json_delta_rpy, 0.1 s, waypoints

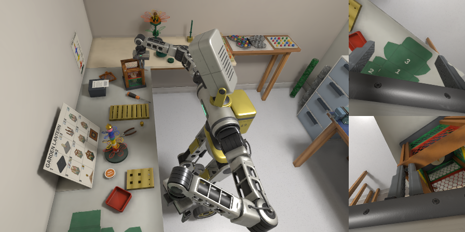R 355 -645 988, 0 0 -100, 98 -21 0, 8. L 335 396 1140, 0 0 -100, -33 94 0, 110. Base. Camera 432 640 1925, -17 -63 -76, -98 20 5

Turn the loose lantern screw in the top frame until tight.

{"right": {"position": {"x": 0.5, "y": -0.5, "z": 0.4}, "rotation": {"roll": -0.2, "pitch": -0.5, "yaw": -15.0}}, "left": {"position": {"x": -0.5, "y": 0.5, "z": 0.0}}, "base": {"forward": 0.0, "left": -0.1, "turn_left": 0.0}}
